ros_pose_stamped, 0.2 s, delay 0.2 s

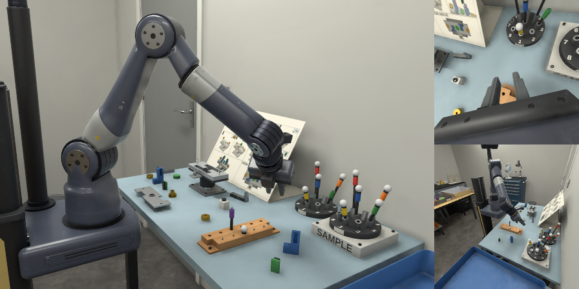R 498 -240 117, 51 35 -78, 56 -83 -1, 27. Base. Camera -155 -959 480, 52 82 -24, 85 -53 2
pose: {position: {x: 0.4983, y: -0.2396, z: 0.1169}, orientation: {x: -0.904, y: -0.274, z: -0.313, w: 0.099}}
gripper: {position: 0.0265}
base: {forward: 0.0000, left: 0.0000, turn_left: 0.000}

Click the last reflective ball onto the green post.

pose: {position: {x: 0.4045, y: -0.2531, z: 0.0890}, orientation: {x: -0.873, y: -0.348, z: -0.316, w: 0.132}}
base: {forward: 0.0000, left: 0.0001, turn_left: 0.000}
